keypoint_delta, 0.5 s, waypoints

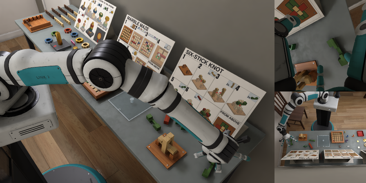R 314 767 473, 25 83 50, -57 54 -62, 131, tips 0 -74 147, 111 -36 131, 43 60 147, -43 59 146, -113 -37 129. Base. Camera 862, 0 69 72, 100 0 0

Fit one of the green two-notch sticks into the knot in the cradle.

R504488525462603403435470427t500507501i500500500m494491500r506492501l502500501 B500500500
